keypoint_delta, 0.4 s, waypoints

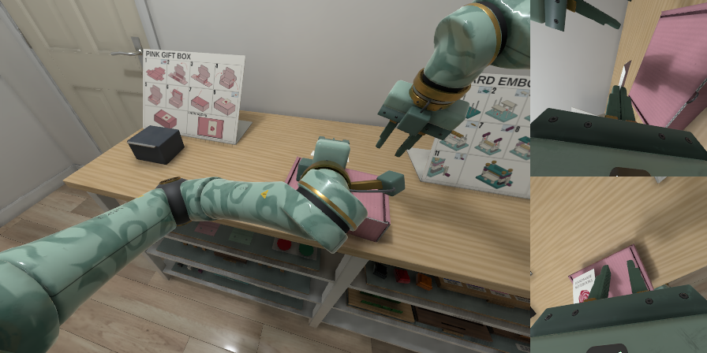R 268 232 354, 3 96 28, 80 15 -58, 30. L 130 242 324, 32 32 89, -8 95 -31, 0. Base. Head 20 42. Camera 408, 0 67 74, 100 0 0

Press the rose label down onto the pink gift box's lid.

R500500500 L538527479513486502512477501 B500500500
